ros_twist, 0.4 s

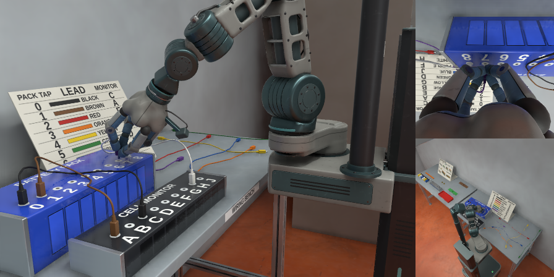R 450 374 140, 61 3 -79, 50 76 42, 4, tips 0 -6 158, 10 0 159, 0 17 155, -17 0 156. Base. Camera -119 1043 360, 45 -87 -23, -89 -46 -1

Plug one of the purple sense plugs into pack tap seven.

twist: {linear: {x: 0.000, y: 0.001, z: -0.017}, angular: {x: 0.00, y: 0.00, z: 0.00}}
gripper: {position: 0.000}
thumb: {thumb_x: 0.000, thumb_y: 0.000, thumb_z: 0.000}
index: {index_x: 0.000, index_y: 0.000, index_z: 0.000}
middle: {middle_x: 0.000, middle_y: 0.000, middle_z: 0.000}
ring: {ring_x: 0.000, ring_y: 0.000, ring_z: 0.000}
cmd_vel: {linear: {x: 0.000, y: 0.000}, angular: {z: 0.000}}
